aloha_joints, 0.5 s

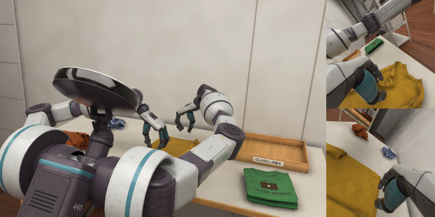R joints 126 16 -71 49 102 -75 -54, 982 2 888, 9 -1 -100, 13 99 0, 31, tips 22 33 153, 30 84 155, 6 84 155. L joints 125 46 -75 110 107 -68 -26, 676 47 898, 1 0 -100, -3 100 0, 31, tips 21 -32 153, 30 -84 154, 6 -84 154. Torso joints 234. Base. Camera -500 -500 1487, 88 38 -30, 40 -91 3
[2.175, 0.809, -1.315, 1.913, 1.872, -1.189, -0.462, 0.26, 0.021, -0.032, 0.153, 0.030, -0.084, 0.154, 0.006, -0.084, 0.154, 2.195, 0.276, -1.246, 0.856, 1.786, -1.302, -0.940, 0.26, 0.022, 0.033, 0.153, 0.030, 0.084, 0.155, 0.006, 0.084, 0.155, 0.234, 0.000, 0.000, 0.000]

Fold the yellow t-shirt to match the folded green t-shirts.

[2.163, 0.824, -1.299, 1.841, 1.897, -1.232, -0.549, 0.34, 0.021, -0.027, 0.153, 0.030, -0.088, 0.154, 0.006, -0.089, 0.154, 2.208, 0.236, -1.297, 0.925, 1.707, -1.182, -0.773, 0.28, 0.022, 0.031, 0.153, 0.030, 0.084, 0.155, 0.006, 0.084, 0.155, 0.234, 0.000, 0.000, 0.000]
